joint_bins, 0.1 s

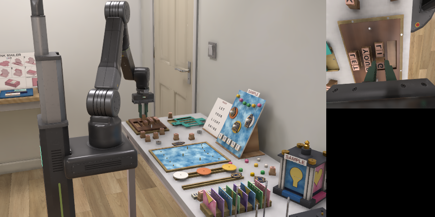R joints -58 39 105 0 37 -32, 329 311 67, 0 0 -100, -100 1 0, 19. Torso joints 463. Base. Camera -217 -1478 653, 33 90 -28, 94 -35 -1

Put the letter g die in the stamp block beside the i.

128 130 128 128 125 128 0 128 128 128 128
